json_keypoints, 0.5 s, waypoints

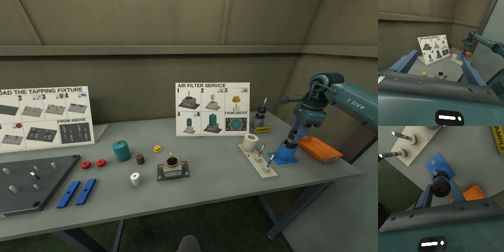R 536 -438 133, 0 0 -100, 95 -31 0, 42. L 278 279 384, 74 -67 -7, -68 -73 -12, 110. Base. Head 0 33. Camera 119 0 446, 84 0 -54, 0 -100 0
{"right": {"points": [535.9, -438.6, 252.8, 506.3, -428.3, 132.9, 564.9, -447.8, 132.7]}, "left": {"points": [189.7, 359.4, 392.8, 234.2, 231.4, 376.8, 322.0, 326.0, 391.8]}, "base": [0.0, 0.0, 0.000], "head": [0.002, 0.575]}

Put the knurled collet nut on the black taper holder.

{"right": {"points": [536.3, -439.1, 252.7, 530.8, -412.8, 132.9, 541.3, -463.7, 132.5]}, "left": {"points": [189.5, 359.5, 392.8, 233.9, 231.5, 376.9, 321.8, 326.1, 391.9]}, "base": [-0.2, -0.2, 0.000]}
